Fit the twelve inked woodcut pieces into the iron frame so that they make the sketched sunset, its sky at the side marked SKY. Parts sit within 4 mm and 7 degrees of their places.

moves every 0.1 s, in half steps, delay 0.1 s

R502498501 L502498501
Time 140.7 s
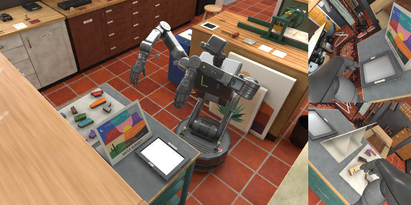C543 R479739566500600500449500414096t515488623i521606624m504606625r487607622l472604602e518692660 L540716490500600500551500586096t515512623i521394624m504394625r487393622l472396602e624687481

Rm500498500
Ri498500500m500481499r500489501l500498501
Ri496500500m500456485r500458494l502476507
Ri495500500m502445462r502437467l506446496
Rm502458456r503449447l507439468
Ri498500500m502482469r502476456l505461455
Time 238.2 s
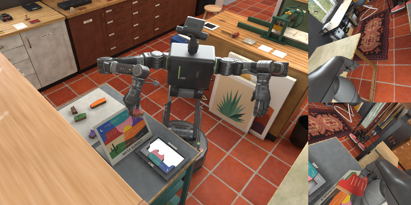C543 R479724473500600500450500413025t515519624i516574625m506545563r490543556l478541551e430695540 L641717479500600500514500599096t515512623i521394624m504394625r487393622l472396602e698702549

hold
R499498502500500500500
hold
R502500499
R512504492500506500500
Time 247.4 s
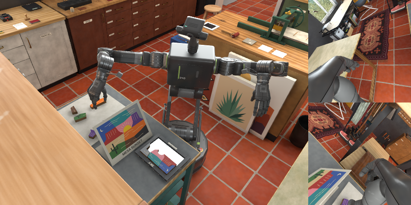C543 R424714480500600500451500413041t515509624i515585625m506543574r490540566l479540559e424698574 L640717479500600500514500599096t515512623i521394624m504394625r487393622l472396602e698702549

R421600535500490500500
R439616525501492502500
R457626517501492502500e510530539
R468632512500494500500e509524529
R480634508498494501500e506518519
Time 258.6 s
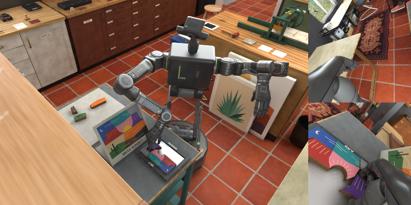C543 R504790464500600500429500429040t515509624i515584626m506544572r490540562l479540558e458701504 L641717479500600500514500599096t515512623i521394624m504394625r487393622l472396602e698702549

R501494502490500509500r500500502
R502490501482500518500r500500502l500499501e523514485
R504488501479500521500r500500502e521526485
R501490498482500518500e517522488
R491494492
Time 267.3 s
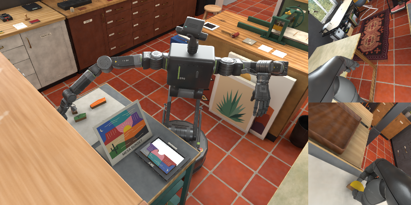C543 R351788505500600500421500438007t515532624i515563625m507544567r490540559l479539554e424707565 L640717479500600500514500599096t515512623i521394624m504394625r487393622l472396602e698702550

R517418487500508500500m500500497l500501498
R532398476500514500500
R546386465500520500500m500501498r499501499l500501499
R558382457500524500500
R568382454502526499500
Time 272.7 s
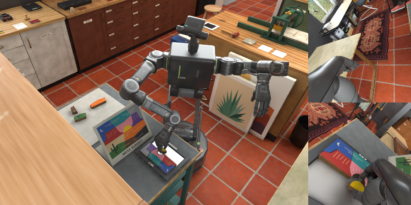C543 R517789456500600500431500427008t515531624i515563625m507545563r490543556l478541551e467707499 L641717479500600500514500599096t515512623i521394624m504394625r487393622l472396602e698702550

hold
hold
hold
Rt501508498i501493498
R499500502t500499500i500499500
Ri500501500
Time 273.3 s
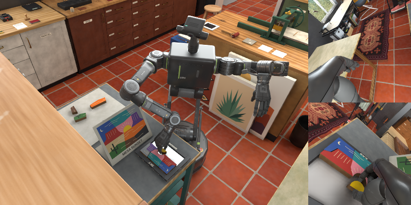C543 R517790456500600500431500427009t515531624i515564625m507545563r490543556l478541551e467707499 L641717479500600500514500599096t515512623i521394624m504394625r487393622l472396602e698702550

Rt500498500i500501500
Rt500498500i500502500
Rt500498500i500503500
Rt500493500i500506500m500499504r500498503l500499502
Rt500494500m500499506r500497504l501498505
Rm500500506r500498506l500499504
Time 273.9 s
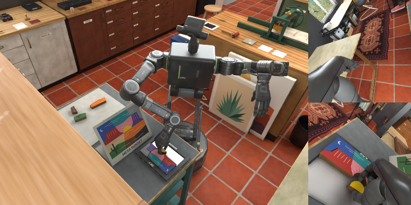C543 R517790457500600500431500427017t515525624i515569625m507544565r490542558l478541552e467707499 L641717479500600500514500599096t515512623i521394624m504394625r487393622l472396602e698702550

Rm500500506
Rm500500506l500500502
Rm500500502r500500502
R501496502492500509500m499500502r500500502
R501492504478500523500r500500502l500500502
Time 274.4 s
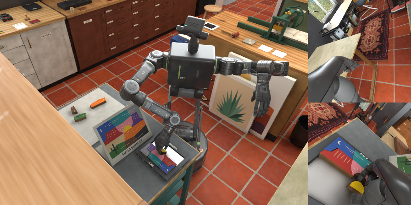C543 R517790456500600500431500428021t515522624i515571625m507544572r490540563l478540557e468707499 L641717479500600500514500599096t515512623i521394624m504394625r487393622l472396602e698702550

R501488504469500530500r500500502
R500488500469500528500m500500501r500500502e547506477
R494492494477500522500l501500501
R486496490
R481496485
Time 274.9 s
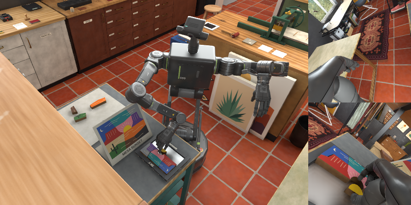C543 R516787455479595478435469431020t515522624i515571625m506543574r490540566l478540559e477708495 L641717479500600500514500599096t515512623i521394624m504394625r487393622l472396602e698702549

R479498486l500499501
R483498486
R491498490
R494498495
hold
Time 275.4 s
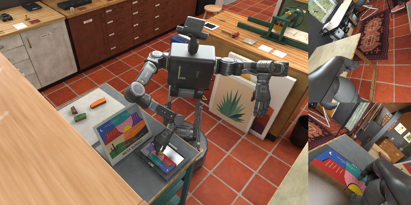C543 R513787452478595478435469431021t515522624i515571625m506543574r490540566l478539560e475708495 L641717479500600500514500599096t515512623i521394624m504394625r487393622l472396602e698702549

hold
hold
R501486504505500494500t500498500i500502500
R502470506509500489500
R496450507518498482500e462454518
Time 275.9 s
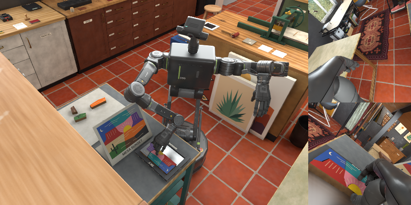C543 R513786452481596480434472430022t515521624i515572625m506544574r490540566l478539560e472706496 L641717479500600500514500599096t515512623i521394624m504394625r487393622l472396602e698702549

R488434514523496478500e444442529
R473408529518490484500e430430544
R460392546510484491500e419424562
R454384554505482494500
R452386556505482496500
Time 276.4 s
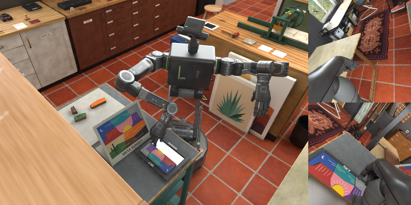C543 R506761461495600492439490421023t515520624i515573625m506544574r490540566l478539560e454688509 L641717479500600500514500599096t515512623i521394624m504394625r487393622l472396602e698702550

R449390559506480498500
R447390560506478498500e425452611
R444392563505478496500e429464624
R441394566507478496500
R437400569506476498500
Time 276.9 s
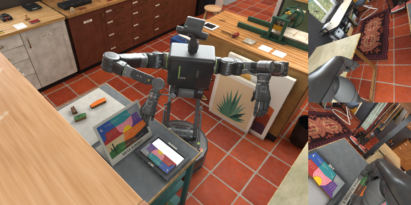C543 R494736475498600495453495412023t515520624i515573625m506544574r490540566l478539560e435679538 L641717479500600500514500599096t515512623i521394624m504394625r487393622l472396602e698702550

R435408574506474498500
R432416579506472498500
R425424583506468500500
R420444589504466501500
R416462594504464499500
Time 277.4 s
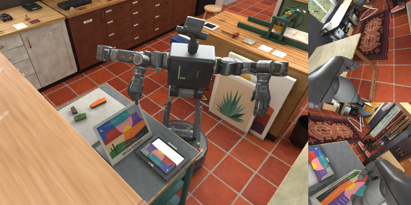C543 R477714495500600498477498403023t515520624i515573625m506544574r490540566l478539560e424693572 L641717479500600500514500599096t515512623i521394624m504394625r487393622l472396602e698702550

R414494597504464499500
R416524594502462501500e526624607
R426560585502462501500e542630598
R438588571502466501500e557622591
R448610556502470501500e568608586
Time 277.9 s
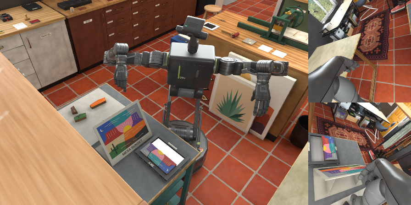C543 R456720518500600499510499400023t515520624i515573625m506544574r490540566l478539560e432725599 L640717479500600500514500599096t515512623i521394624m504394625r487393622l472396602e698702550

R459618544502472501500e573592576
R469624535502476501500e575578563
R475628527500478500500e576564556
R481630520500480500500e569546550
R486628515501482502500e552508553
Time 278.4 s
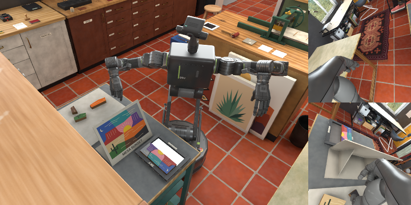C543 R447751529501600499532499405023t515520624i515573625m506544574r490540566l478539560e451744616 L641717479500600500514500599096t515512623i521394624m504394625r487393622l472396602e698702550

R489618512501486502500e529470556
R490604509501488502500e508450546
R494580506500492500500e496454528
R495554504500494500500e492464515
R498528501e496480507
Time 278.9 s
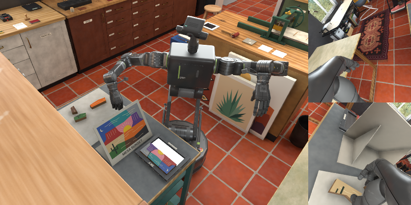C543 R445778532501600500542500409023t515520624i515573625m506544574r490540566l478539560e453734625 L641717479500600500514500599096t515512623i521394624m504394625r487393622l472396602e698702549

R499508498
R499500498
hold
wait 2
R501498496
hold
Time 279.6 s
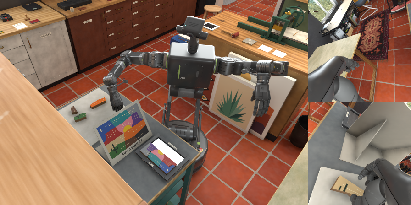C543 R445780532500600500543500410023t515520624i515573625m506544574r490540566l478539560e452733625 L641717479500600500514500599096t515512623i521394624m504394625r487393622l472396602e698702550

R501500496
hold
hold
hold
R499512498e497490505
R499528498e489474503
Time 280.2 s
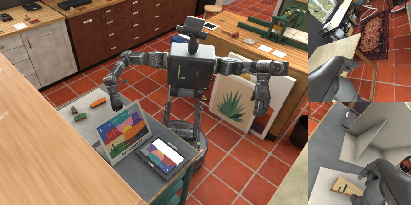C543 R445781531500600500543500410023t515520624i515573625m506544574r490540566l478539560e452733625 L641717479500600500514500599096t515512623i521394624m504394625r487393622l472396602e698702550

R500536500e485470500
R500536500e485470498
R499528498e491484498
R499518498e498496501
R499506498e502504499
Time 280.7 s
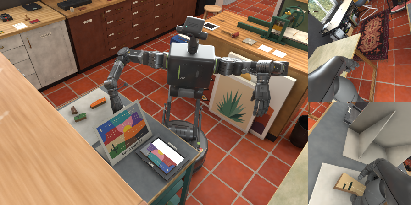C543 R445789531500600500543500410023t515520624i515573625m506544574r490540566l478539560e449727625 L641717479500600500514500599096t515512623i521394624m504394625r487393622l472396602e698702550

Re503502503
hold
hold
Rt501503500i500497500
Rt501509500i500492500
R501500498t500512500i500488500
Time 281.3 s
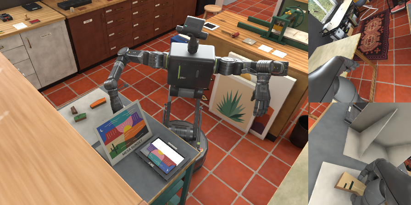C543 R445789531500600500543500410019t515523624i515571626m506544574r490540566l478539560e449728625 L641717479500600500514500599096t515512623i521394624m504394625r487393622l472396602e698702550

Rt500502500i500498500
Rt500505498i500495498m500500499r500500499l500501499
Rt501511497i501490497m500500497r500500497l501500497
Rt502514496i502487496
Rm500500497r500500497l501501497
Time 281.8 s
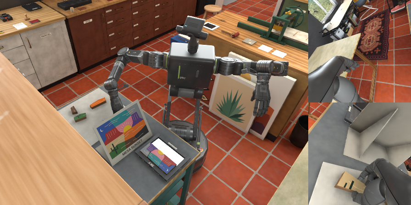C543 R445790531500600500543500410012t515528624i515566625m506544572r490540564l479539558e449728625 L641717479500600500514500599096t515512623i521394624m504394625r487393622l472396602e698702550

Rt501514496i502487496m500500497r500500497l501501497
Rm500500497
Rm500500497r500500497l500500498
Rm500500497r500500497l500500498
R499496498
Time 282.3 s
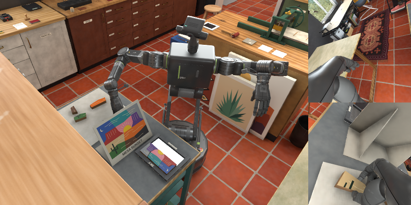C543 R445790531500600500543500410011t515529624i515566625m506544567r490540560l479540554e449728625 L641717479500600500514500599096t515512623i521394624m504394625r487393622l472396602e698702550

R500482500m500500497r500501497l500501498
R500462500
R501436498500502500500
R503412495500504500500m500501498r499501499l500501499e500482508
R508388491500508500500e499486504
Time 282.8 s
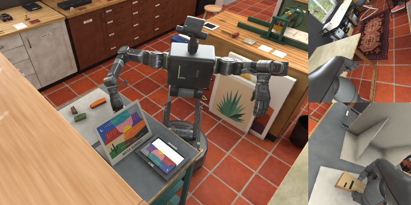C543 R445777531500600500541500409012t515529624i515566625m506544564r490541557l478541552e449724626 L641717479500600500514500599096t515512623i521394624m504394625r487393622l472396602e698702550

R509376489500512500500e494484502
R514370485500516500500r500502499e484480490
R517370480502518499500e473482481
R522372477502518499500e462480465
R525372472501518498500e453474454
